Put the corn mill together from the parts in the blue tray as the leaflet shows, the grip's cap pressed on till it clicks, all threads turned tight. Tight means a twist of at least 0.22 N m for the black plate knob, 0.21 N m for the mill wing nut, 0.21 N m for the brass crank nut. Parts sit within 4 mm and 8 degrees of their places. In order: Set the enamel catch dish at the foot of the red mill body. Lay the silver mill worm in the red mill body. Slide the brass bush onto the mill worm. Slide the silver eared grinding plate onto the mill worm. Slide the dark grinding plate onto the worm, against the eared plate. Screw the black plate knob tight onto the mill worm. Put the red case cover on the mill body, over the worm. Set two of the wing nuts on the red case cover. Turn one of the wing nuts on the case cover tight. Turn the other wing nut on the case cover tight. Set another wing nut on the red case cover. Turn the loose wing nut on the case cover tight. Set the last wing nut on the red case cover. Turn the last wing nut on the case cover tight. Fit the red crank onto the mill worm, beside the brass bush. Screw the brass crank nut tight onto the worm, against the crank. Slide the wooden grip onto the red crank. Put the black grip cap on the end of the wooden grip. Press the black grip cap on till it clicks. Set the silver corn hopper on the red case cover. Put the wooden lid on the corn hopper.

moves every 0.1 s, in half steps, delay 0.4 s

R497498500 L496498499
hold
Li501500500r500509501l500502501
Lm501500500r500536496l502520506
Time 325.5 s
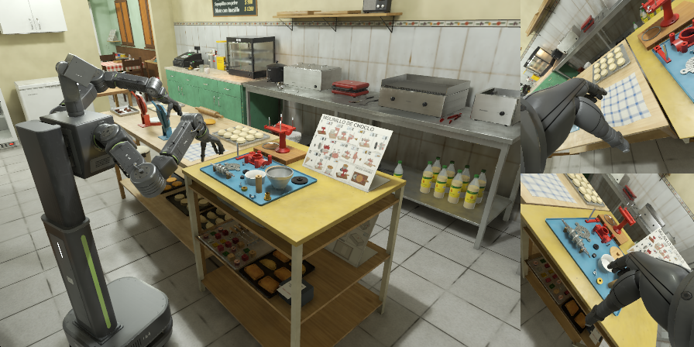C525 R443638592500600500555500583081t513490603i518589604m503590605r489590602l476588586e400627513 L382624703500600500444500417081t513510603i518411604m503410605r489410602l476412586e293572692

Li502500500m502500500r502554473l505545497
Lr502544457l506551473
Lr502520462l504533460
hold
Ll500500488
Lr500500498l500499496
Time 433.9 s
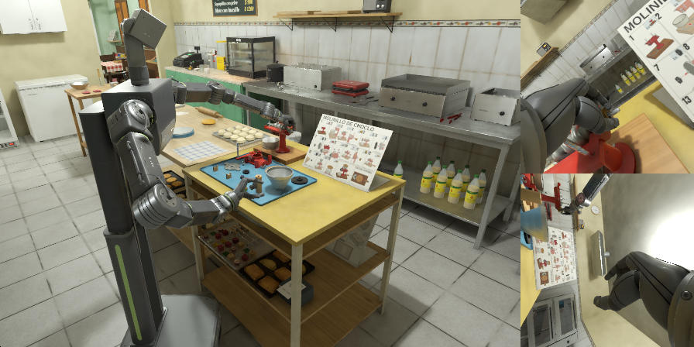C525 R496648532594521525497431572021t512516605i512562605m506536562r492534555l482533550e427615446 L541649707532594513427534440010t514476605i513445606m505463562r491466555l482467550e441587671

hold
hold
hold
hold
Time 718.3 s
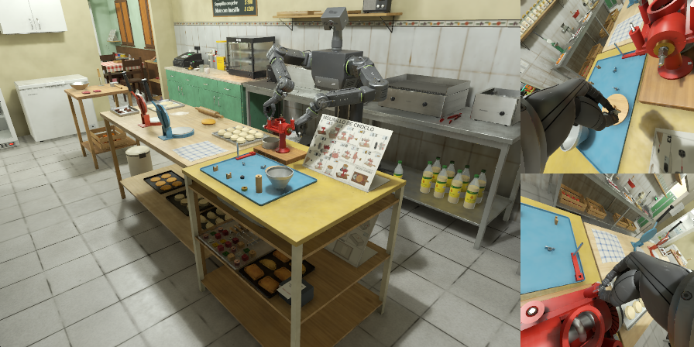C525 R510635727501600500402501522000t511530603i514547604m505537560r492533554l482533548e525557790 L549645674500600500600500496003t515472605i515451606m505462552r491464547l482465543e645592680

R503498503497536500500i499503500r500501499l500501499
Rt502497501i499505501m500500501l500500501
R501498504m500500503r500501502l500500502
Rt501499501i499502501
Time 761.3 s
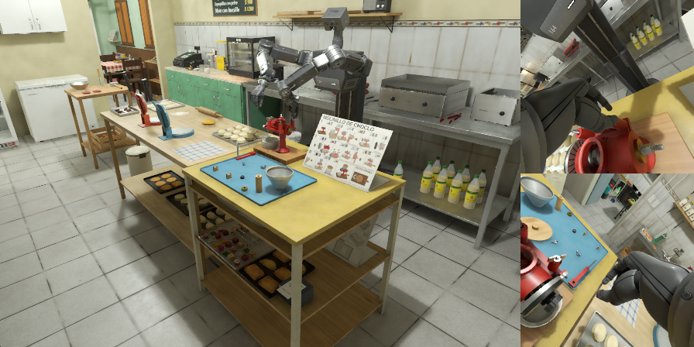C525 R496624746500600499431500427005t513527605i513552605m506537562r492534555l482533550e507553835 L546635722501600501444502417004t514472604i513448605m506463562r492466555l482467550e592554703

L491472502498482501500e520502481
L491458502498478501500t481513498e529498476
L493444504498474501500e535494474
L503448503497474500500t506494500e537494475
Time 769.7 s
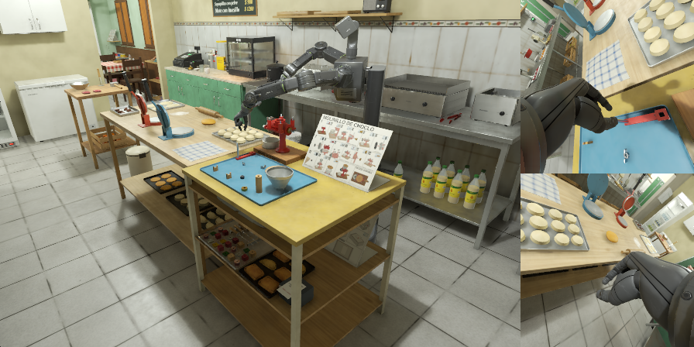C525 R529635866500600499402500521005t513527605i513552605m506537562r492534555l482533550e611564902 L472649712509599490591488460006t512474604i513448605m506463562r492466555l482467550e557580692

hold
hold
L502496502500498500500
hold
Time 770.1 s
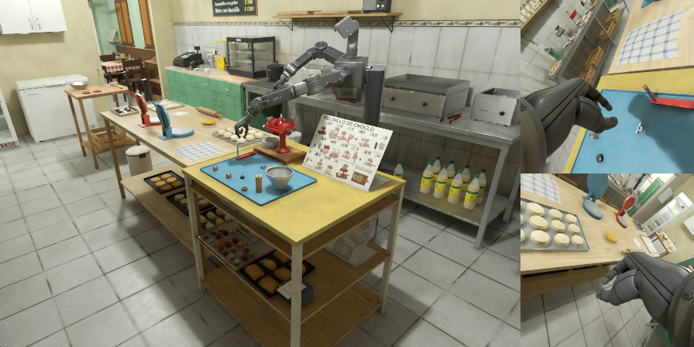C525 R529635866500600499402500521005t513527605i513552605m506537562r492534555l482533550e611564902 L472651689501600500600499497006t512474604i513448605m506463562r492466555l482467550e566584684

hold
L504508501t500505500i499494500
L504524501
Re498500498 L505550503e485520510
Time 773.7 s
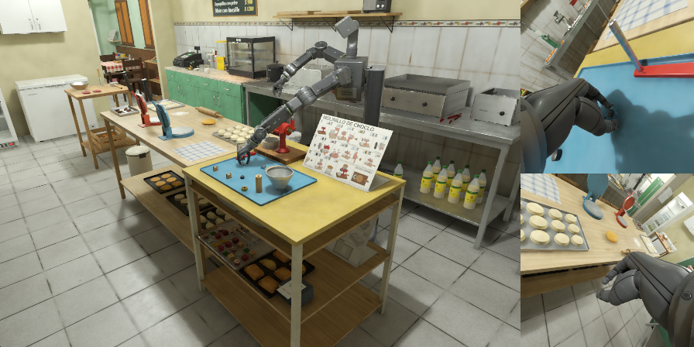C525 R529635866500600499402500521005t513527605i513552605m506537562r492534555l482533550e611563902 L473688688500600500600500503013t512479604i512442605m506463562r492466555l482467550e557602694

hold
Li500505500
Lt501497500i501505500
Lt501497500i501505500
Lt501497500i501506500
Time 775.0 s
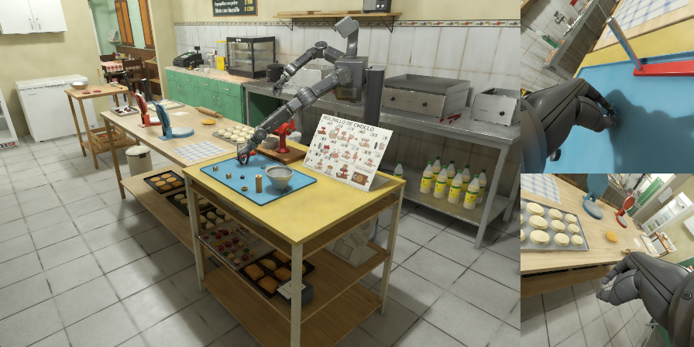C525 R529635866500600499402500521005t513527605i513552605m506537562r492534555l482533550e611563902 L473689688500600500600500503003t513472604i513450605m506463562r492466555l482467550e557603695

Lm500500497r500500498l500500498
hold
L502492502m500500498r500500498l500499498
L502482502m500500498r500499498
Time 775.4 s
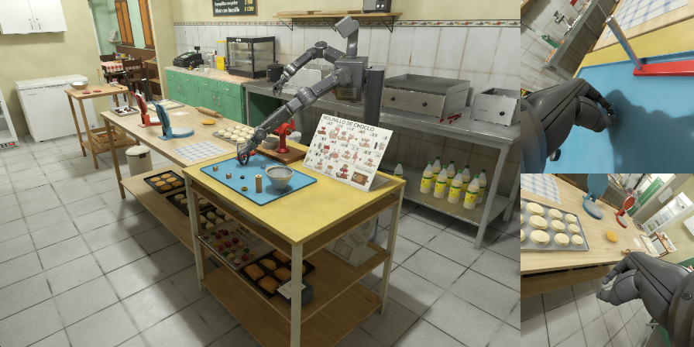C525 R529635866500600499402500521005t513527605i513552605m506537562r492534555l482533550e611563902 L473689688500600500600500503002t512471604i513450605m506463557r492466552l482467547e557603695

L502470502
L504458501
L505444503
L505436503m500499499r500499499l500499499
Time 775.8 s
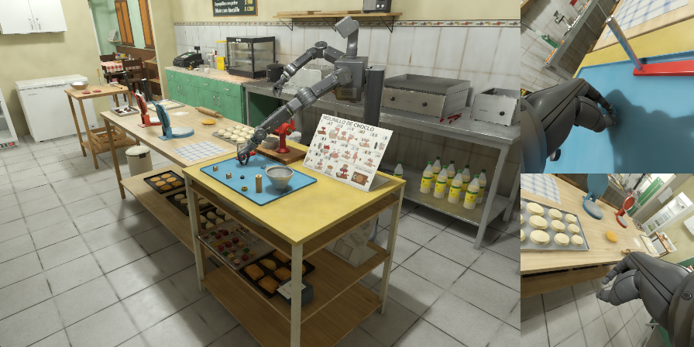C525 R529635866500600499402500521005t513527605i513552605m506537562r492534555l482533550e611563902 L473689688500600500600500503002t513471604i513450605m506463555r492466550l482467545e557603695

L505442503
L504456501
L504474501
hold
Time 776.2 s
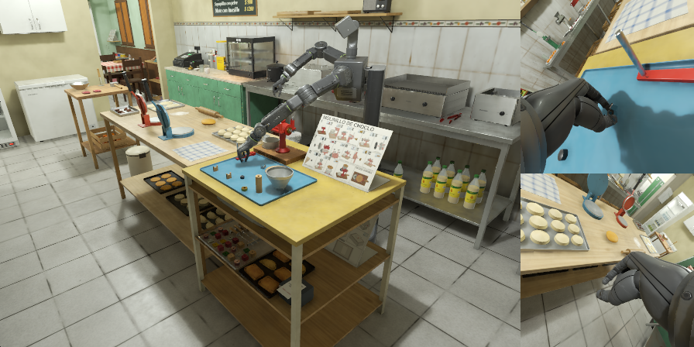C525 R529635866500600499402500521005t513527605i513552605m506537562r492534555l482533550e611563902 L473683688500600500600500503002t513471604i513450605m506463554r492465548l482466544e558598692

hold
hold
L504486501
L504472501
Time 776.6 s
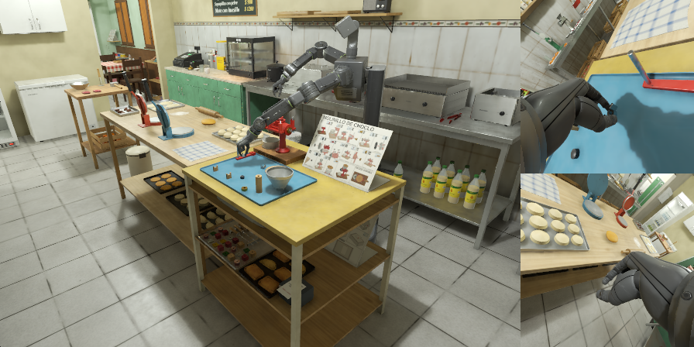C525 R529635866500600499402500521005t513527605i513552605m506537562r492534555l482533550e611563902 L473675688500600500600500503003t513471604i513450605m506462553r492465548l482465543e561594689

L502450502
L502434502
L504436501
L504450501
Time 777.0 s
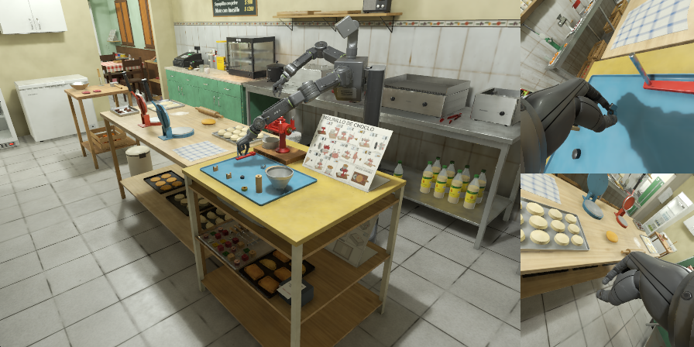C525 R529635866500600499402500521005t513527605i513552605m506537562r492534555l482533550e611563902 L473674688500600500600500503003t513471604i513450605m506462553r492465548l482465543e561593688

L505470503
L502484502
hold
hold
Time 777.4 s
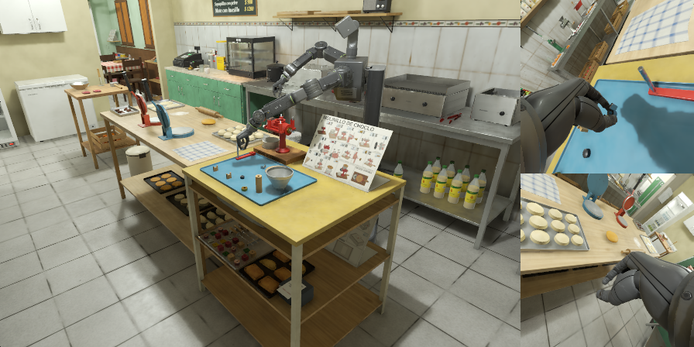C525 R529635866500600499402500521005t513527605i513552605m506537562r492534555l482533550e611563902 L473665688500600500600500503003t513471604i513450605m506462553r492465548l482465543e564590685

hold
R504498501 L504496501
R504488501e498496500 L504486501e496488503
R504472501e498478500 L504470501e496470503
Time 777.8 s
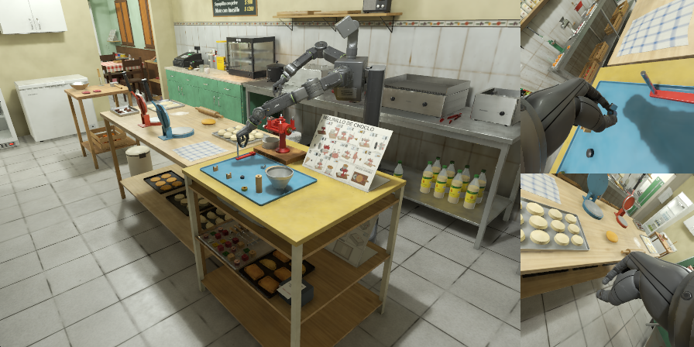C525 R529635866500600499402500521005t513527605i513552605m506537562r492534555l482533550e611563902 L473663688500600500600500503003t513471604i513450605m506462553r492465548l482465543e565589685

R504454501e498460498 L504452501e494454503
R504444501e498450498 L504442501e496448503
R504446501e498448498 L504444501e496448503
R502456500e496456499 L504454501e495456505
hold
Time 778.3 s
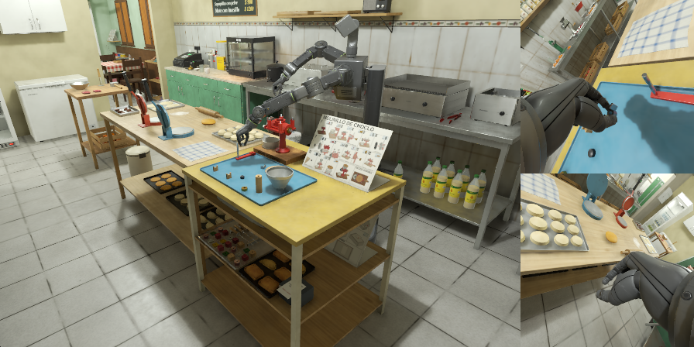C525 R529631866500600499402500521005t513527605i513552605m506537562r492534555l482533550e611560902 L473659688500600500600500503003t513471604i513450605m506462553r492465548l482465543e565585684

hold
R502496502
hold
hold
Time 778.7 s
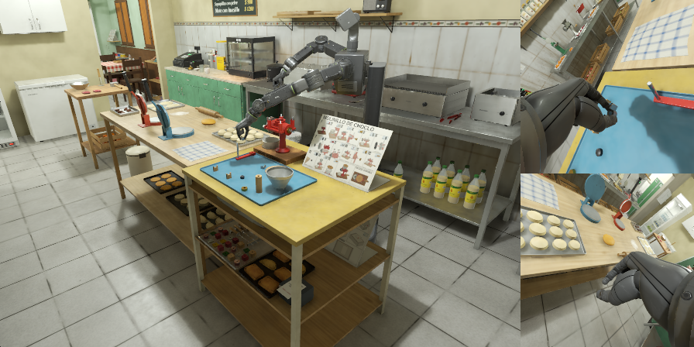C525 R529624866500600499402500521005t513527605i513552605m506537562r492534555l482533550e611554902 L473652688500600500600500503003t513471604i513450605m506462553r492465548l482465543e565579684

hold
hold
B501499503
B502498512
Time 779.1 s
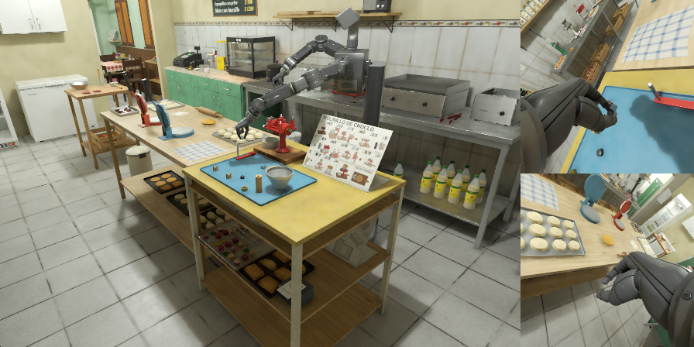C525 R529623866500600499402500521005t513527605i513552605m506537562r492534555l482533550e611552902 L473651688500600500600500503003t513471604i513450605m506462553r492465548l482465543e565577684

B504496524
L502498502 B507494536
B509492547
R502500502 B511490557
B512489565
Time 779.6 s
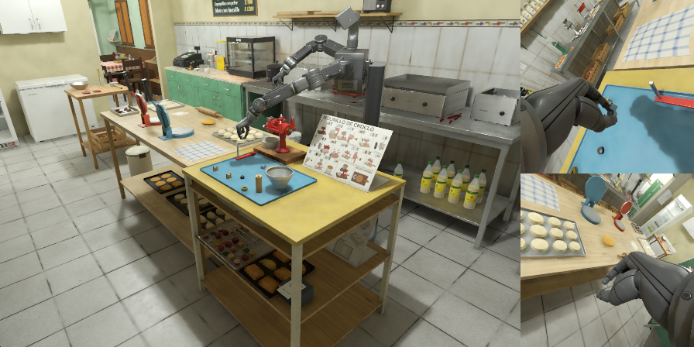C525 R527623864500600499402500519005t513527605i513552605m506537562r492534555l482533550e606552902 L475651685500600500600500506003t513471604i513450605m506462553r492465548l482465543e568577683

B513488570
B514488574
B515487576
B514487576
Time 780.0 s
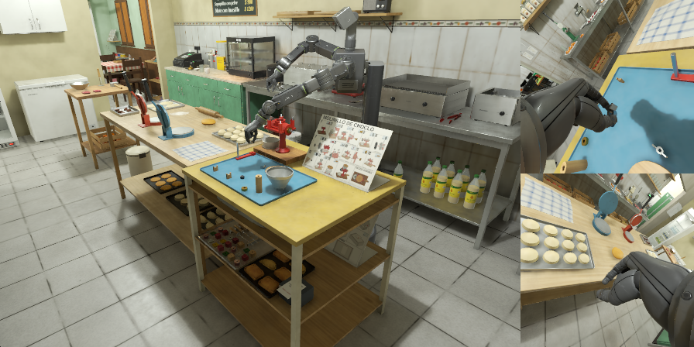C525 R514623849500600499400500503005t513527605i513552605m506537562r492534555l482533550e585552899 L490651664500600500598500521003t513471604i513450605m506462553r492465548l482465543e584577676

B514488574
B513489569
B512489563
B510490555
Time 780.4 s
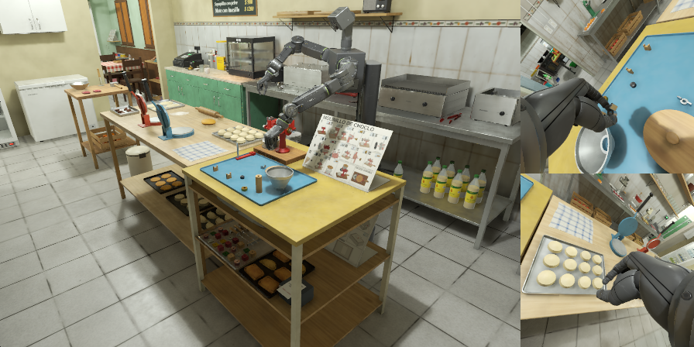C525 R501623828500600499401500484005t513527605i513552605m506537562r492534555l482533550e564552891 L514651641500600500592500540003t513471604i513450605m506462553r492465548l482465543e601577672

B509492545
B506494534
B504496523
B502499511
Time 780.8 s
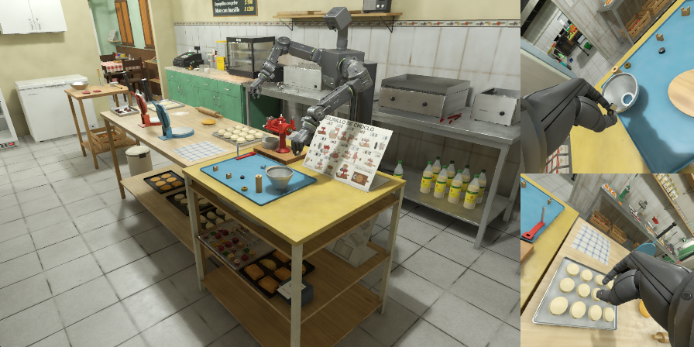C525 R491623799500600499408500461005t513527605i513552605m506537562r492534555l482533550e536552875 L547651621500600500580500560003t513471604i513450605m506462553r492465548l482465543e626577671

hold
hold
hold
hold
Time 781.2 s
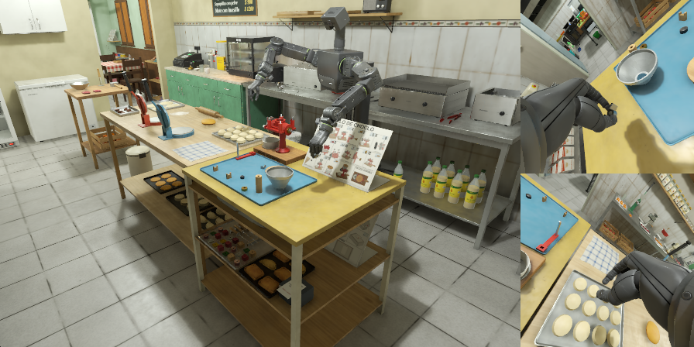C525 R489623788500600499412500453005t513527605i513552605m506537562r492534555l482533550e528552868 L561651615500600500574500567003t513471604i513450605m506462553r492465548l482465543e634577672

L498492511500504500500
L497488519500508500500
L495478535500518500500
L491468551500528500500
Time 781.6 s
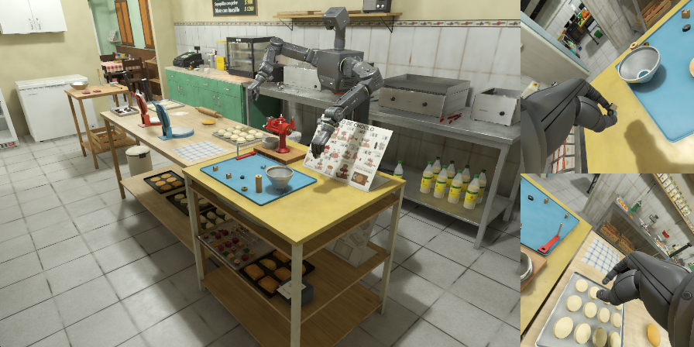C525 R489623787500600499412500453005t513527605i513552605m506537562r492534555l482533550e528552868 L561651615500600500574500567003t513471604i513450605m506462553r492465548l482465543e634577672

L486458567500536500500
L481452578502542501500
L482448585502546501500
L481446587502548501500
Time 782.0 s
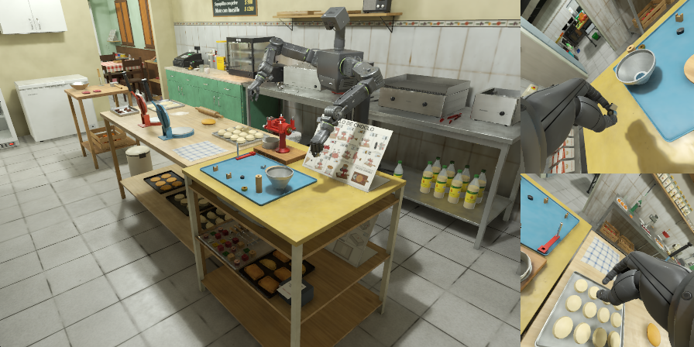C525 R489623787500600499412500453005t513527605i513552605m506537562r492534555l482533550e528552868 L560649618500600500578500562003t513471604i513450605m506462553r492465548l482465543e637577672

L479448589502550501500
L479446589502550501500
L479446589502550501500
L481446590503550499500
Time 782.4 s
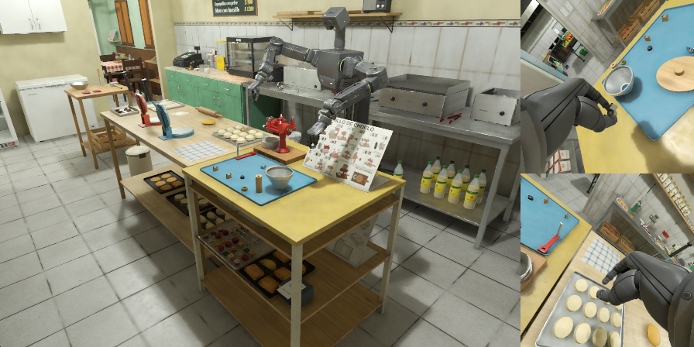C525 R489623788500600499412500453005t513527605i513552605m506537562r492534555l482533550e528552868 L557642631500600500591500542003t513471604i513450605m506462553r492465548l482465543e643576673

L479446589501550498500
L479446589501550498500
L479450589502550501500
L479454589502550501500
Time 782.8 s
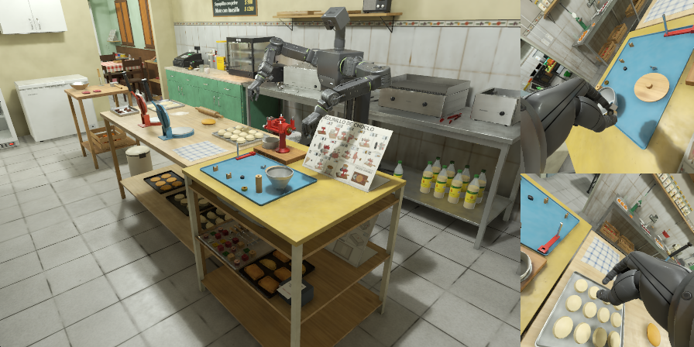C525 R489623788500600499412500453005t513527605i513552605m506537562r492534555l482533550e528552868 L554634643500600500598501518003t513471604i513450605m506462553r492465548l482465543e645575673

L479458589503550499500
L479462589503550499500
L478468590503550499500e463484498
L478474590502548501500e461482499
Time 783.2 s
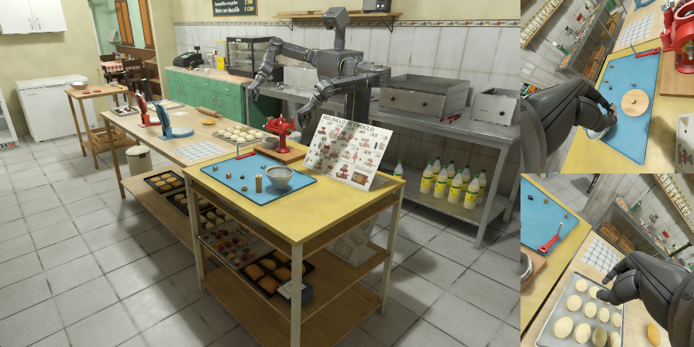C525 R489623788500600499412500453005t513527605i513552605m506537562r492534555l482533550e528552868 L550625659500600500599500487003t513471604i513450605m506462553r492465548l482465543e644574673

L479480589502548501500
L481484587502548501500
L481490587501550498500
L479496589501550498500
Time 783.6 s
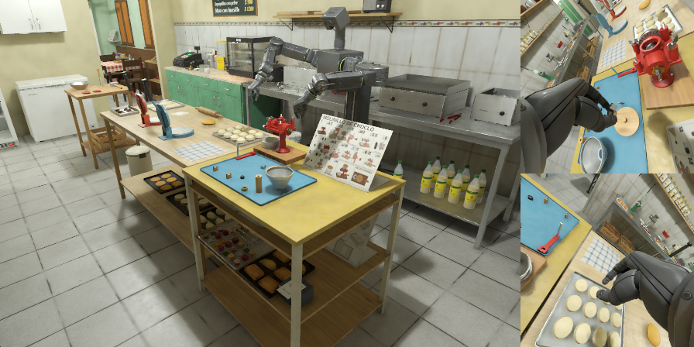C525 R489623788500600499412500453005t513527605i513552605m506537562r492534555l482533550e528552868 L547620671500600500593500462003t513471604i513450605m506462553r492465548l482465543e640573672

L479502589502548501500
L481508587502548501500
L481514587502548501500
L481518587500548500500e430494510
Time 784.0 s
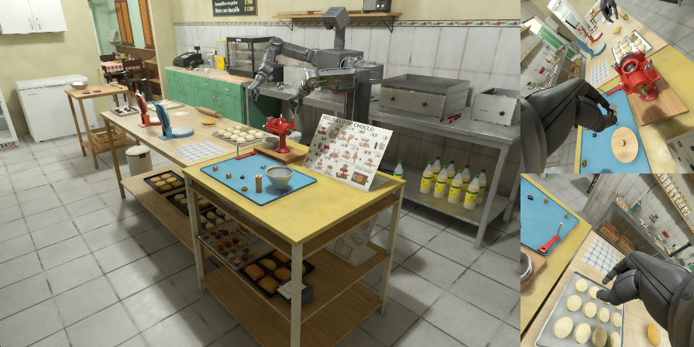C525 R489623788500600499412500453005t513527605i513552605m506537562r492534555l482533550e528552868 L543617685500600501579500438003t513471604i513450605m506462553r492465548l482465543e634570672

L481520587500548500500e425492514
L481520587500548500500
L481520587503548499500
L481520587503548499500
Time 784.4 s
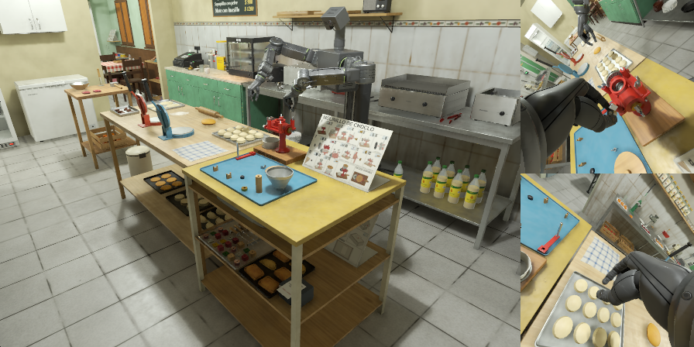C525 R489623788500600499412500453005t513527605i513552605m506537562r492534555l482533550e528552868 L539618700500600501558500419003t513471604i513450605m506462553r492465548l482465543e624570673

L481520587502548501500
L481520587502548501500
L482520585502548501500
L482522585500548500500e416508544
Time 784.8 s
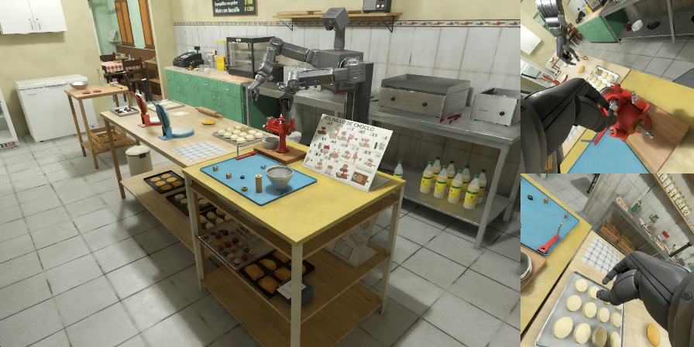C525 R489623788500600499412500453005t513527605i513552605m506537562r492534555l482533550e528553868 L535622714501600501533500406003t513471604i513450605m506462553r492465548l482465543e612569675

L481520578500544500500
L484516570500538500500
L490512553502530501500
L495508537501520503500
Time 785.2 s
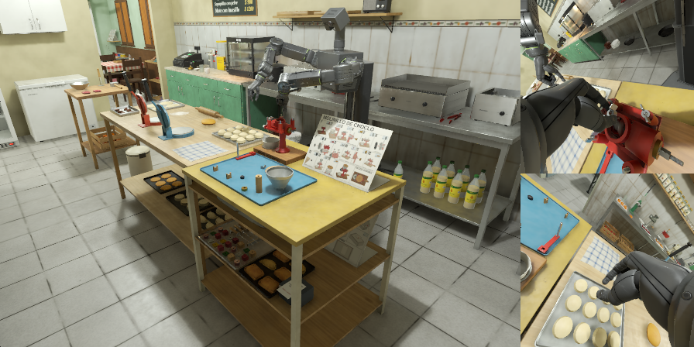C525 R489623788500600499412500453005t513527605i513552605m506537562r492534555l482533550e528552868 L531626730501600501502501400003t513471604i513450605m506462553r492465548l482465543e595572682

hold
hold
hold
L502498501
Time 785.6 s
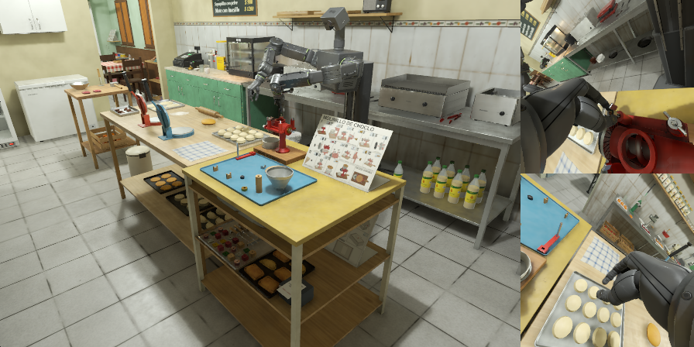C525 R489623788500600499412500453005t513527605i513552605m506537562r492534555l482533550e528552868 L529629740502600501482501402003t513471604i513450605m506462553r492465548l482465543e587573687

hold
hold
hold
hold
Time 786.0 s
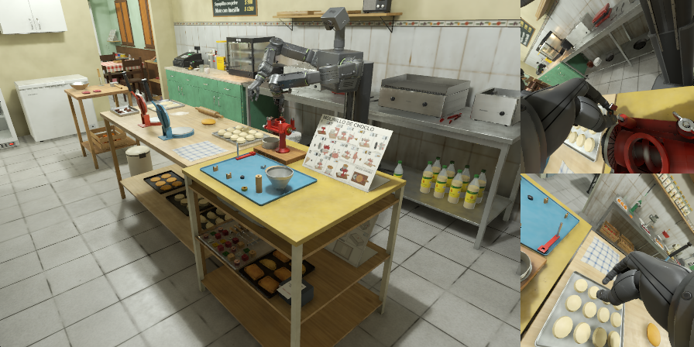C525 R489623788500600499412500453005t513527605i513552605m506537562r492534555l482533550e528552868 L528630742501600501478501402003t513471604i513450605m506462553r492465548l482465543e585573688

L506500499
hold
Lt501487496i503515494r500499499
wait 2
L502500501498502499500
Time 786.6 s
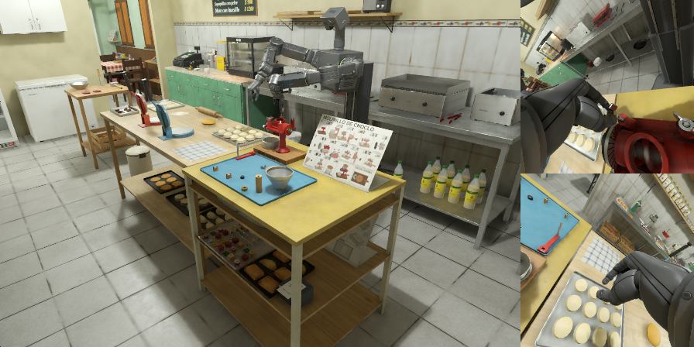C525 R489623788500600499412500453005t513527605i513552605m506537562r492534555l482533550e528552868 L528630742501600501478501402003t513471604i513450605m506462553r492465548l482465543e585573688

L502502501498502496500
L500506500496500495500
L500508500494500494500
L502512501t503486495i501513495
